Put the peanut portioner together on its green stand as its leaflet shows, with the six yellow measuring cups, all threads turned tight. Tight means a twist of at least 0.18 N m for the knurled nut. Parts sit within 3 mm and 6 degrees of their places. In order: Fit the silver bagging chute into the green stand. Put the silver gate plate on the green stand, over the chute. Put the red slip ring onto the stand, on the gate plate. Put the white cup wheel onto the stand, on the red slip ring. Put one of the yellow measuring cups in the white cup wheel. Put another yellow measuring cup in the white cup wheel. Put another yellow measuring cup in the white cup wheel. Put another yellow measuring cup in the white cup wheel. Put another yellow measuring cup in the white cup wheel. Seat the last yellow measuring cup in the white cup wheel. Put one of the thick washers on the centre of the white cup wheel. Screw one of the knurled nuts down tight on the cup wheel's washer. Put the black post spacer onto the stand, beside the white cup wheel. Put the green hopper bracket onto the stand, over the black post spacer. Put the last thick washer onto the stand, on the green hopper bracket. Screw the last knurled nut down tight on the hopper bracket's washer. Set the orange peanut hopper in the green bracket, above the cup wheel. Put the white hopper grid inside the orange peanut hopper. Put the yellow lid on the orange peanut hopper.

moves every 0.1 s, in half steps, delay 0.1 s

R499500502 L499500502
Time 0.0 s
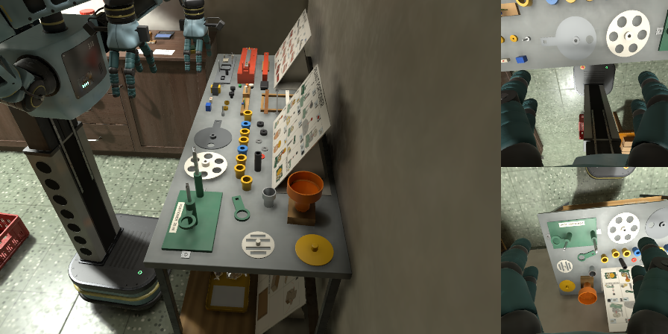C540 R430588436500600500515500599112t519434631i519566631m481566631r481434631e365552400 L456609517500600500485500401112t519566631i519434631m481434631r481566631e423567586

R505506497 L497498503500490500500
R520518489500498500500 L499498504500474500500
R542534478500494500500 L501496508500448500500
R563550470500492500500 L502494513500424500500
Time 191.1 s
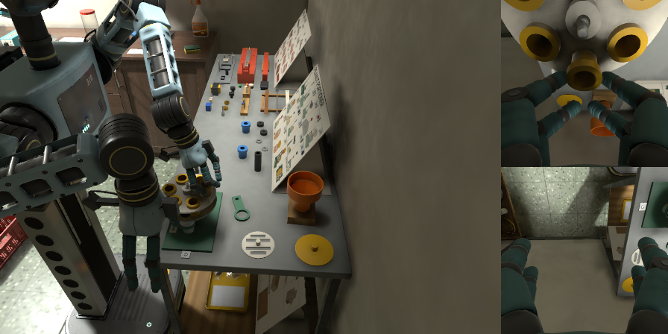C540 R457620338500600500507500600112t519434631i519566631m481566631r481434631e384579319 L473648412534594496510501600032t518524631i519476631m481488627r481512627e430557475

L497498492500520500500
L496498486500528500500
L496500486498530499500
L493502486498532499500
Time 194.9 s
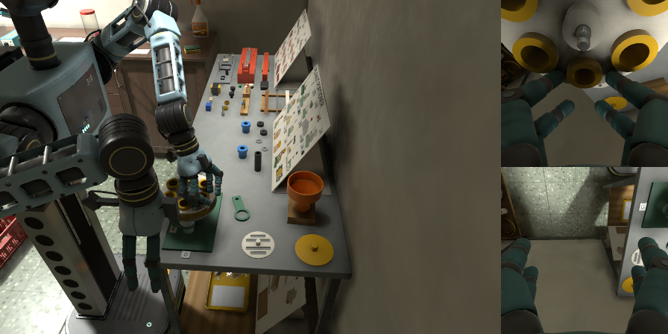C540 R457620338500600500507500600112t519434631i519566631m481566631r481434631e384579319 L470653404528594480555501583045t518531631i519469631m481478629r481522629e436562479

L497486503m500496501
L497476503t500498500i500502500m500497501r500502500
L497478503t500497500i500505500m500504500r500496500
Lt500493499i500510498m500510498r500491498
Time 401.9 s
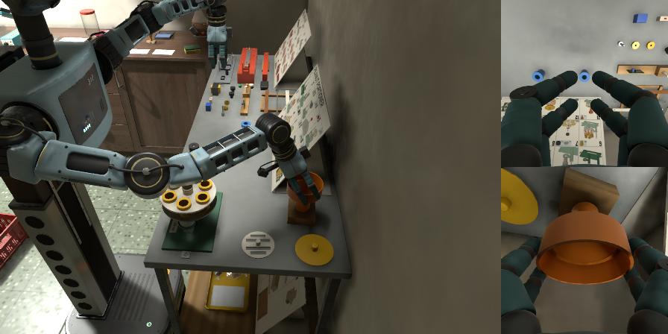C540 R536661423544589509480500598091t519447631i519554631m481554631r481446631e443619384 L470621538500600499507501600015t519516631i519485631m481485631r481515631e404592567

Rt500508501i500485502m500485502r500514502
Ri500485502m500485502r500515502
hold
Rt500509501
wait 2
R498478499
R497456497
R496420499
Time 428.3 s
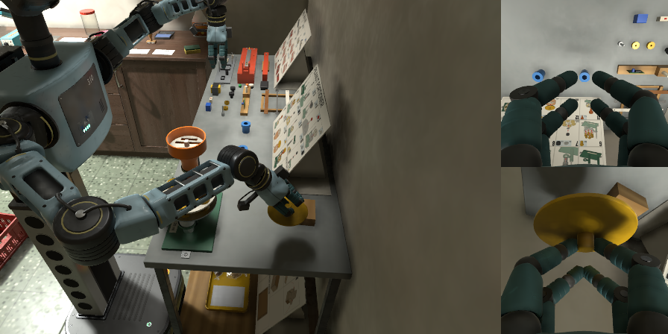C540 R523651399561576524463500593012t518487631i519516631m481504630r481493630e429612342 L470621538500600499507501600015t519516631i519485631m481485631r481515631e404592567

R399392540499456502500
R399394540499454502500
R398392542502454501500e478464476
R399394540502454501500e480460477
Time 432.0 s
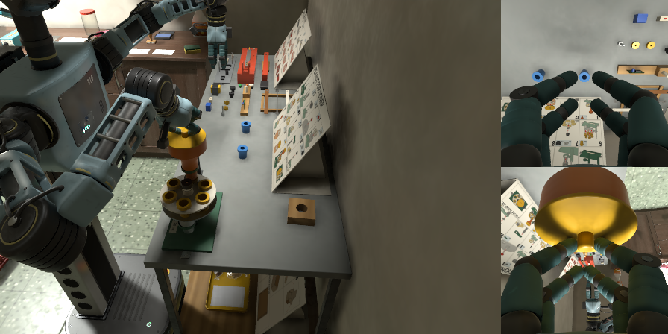C540 R458615428513577563402500520016t518485631i519518631m481506631r481491631e419601330 L470621538500600499507501600015t519516631i519485631m481485631r481515631e404592567

Rt500494500i500506500m500513500r500490500
Rt500498500i500501500
Ri500497500
R498490499
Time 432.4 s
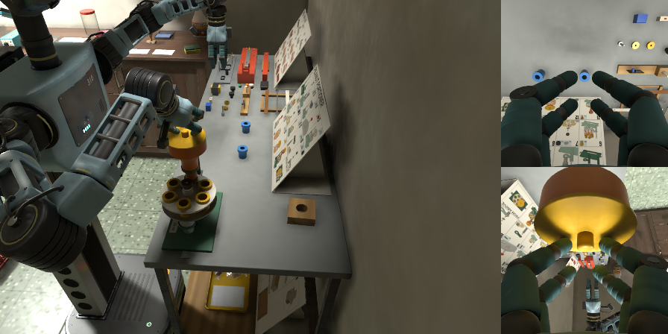C540 R458614428513577563402500520027t518480631i519523631m481518631r481481631e419601330 L470621538500600499507501600015t519516631i519485631m481485631r481515631e404592567

R498472499
R497448492496500502500
R493426478487500502500
R488422453475500505500
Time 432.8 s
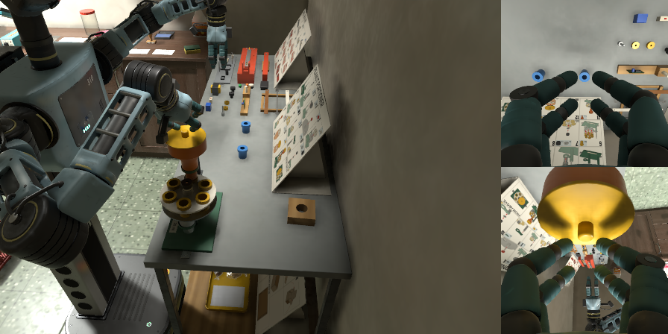C540 R458610428513577562402500520024t518480631i519520631m481520631r481480631e420600331 L470621538500600499507501600015t519516631i519485631m481485631r481515631e404592567

R480438422459500507500
R477460398447500510500
R475476388440500512500
R478484397444500513500
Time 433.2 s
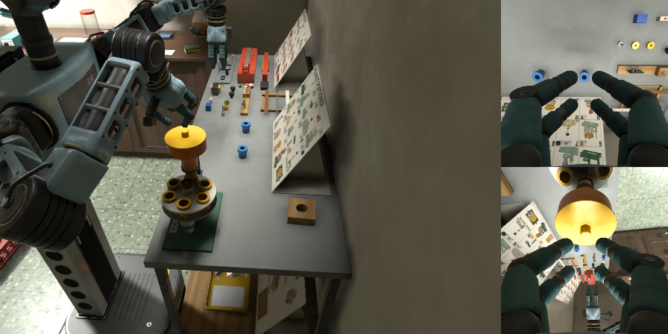C540 R455601416510589545402501520024t518480631i519520631m481520631r481480631e421592333 L470621538500600499507501600015t519516631i519485631m481485631r481515631e404592567

R482488416454500511500e495462503
R486492440467500508500e492468501
R490496465479500503500
hold
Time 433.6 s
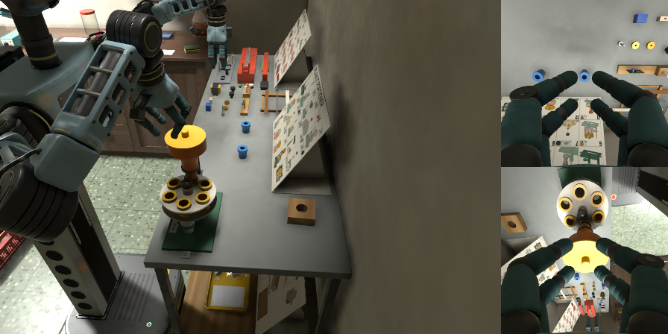C540 R453599403504597523402500520024t518480631i519520631m481520631r481480631e420587333 L470621538500600499507501600015t519516631i519485631m481485631r481515631e404592567

hold
hold
hold
hold
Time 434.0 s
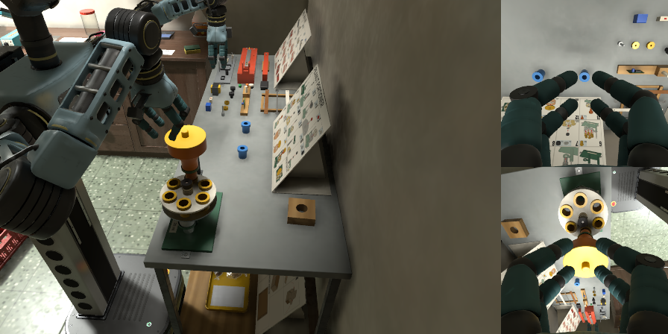C540 R453600402504598520402501520024t518480631i519520631m481520631r481480631e419585333 L470621538500600499507501600015t519516631i519485631m481485631r481515631e404592567

R497498497
hold
hold
hold
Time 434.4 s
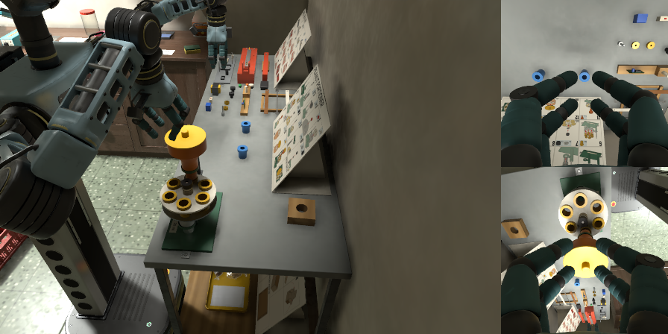C540 R453599402504598520402501520024t518480631i519520631m481520631r481480631e419585333 L470621538500600499507501600015t519516631i519485631m481485631r481515631e404592567

hold
hold
hold
hold
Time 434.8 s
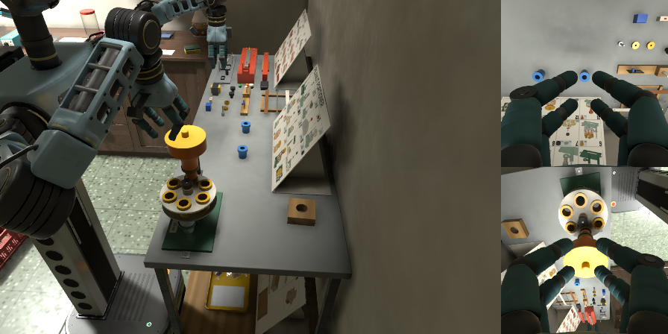C540 R453599402504598520402501520024t518480631i519520631m481520631r481480631e419585333 L470621538500600499507501600015t519516631i519485631m481485631r481515631e404592567

done
